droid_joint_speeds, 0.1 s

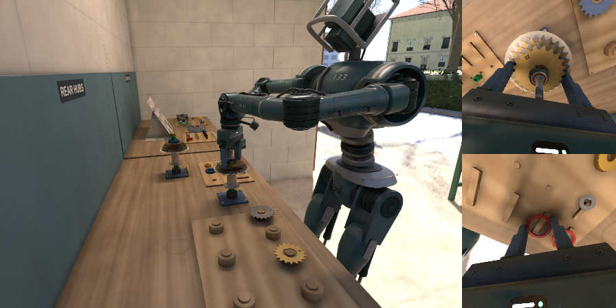R joints 87 71 -115 110 78 -64 -2, 382 -349 19, 1 0 -100, 71 -71 1, 44. L joints 86 9 -89 80 86 -90 31, 473 -19 141, 0 1 -100, 66 75 1, 88. Torso joints 467. Base. Camera 682 866 453, -22 -93 -30, -97 24 -2

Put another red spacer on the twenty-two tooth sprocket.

[0.27, 0.10, 0.23, 0.22, 0.22, -0.45, 0.02, 0.69, 0.06, 0.00, 0.05, -0.01, 0.05, -0.07, -0.01, 0.06, 0.000, 0.000, 0.000, 0.00]
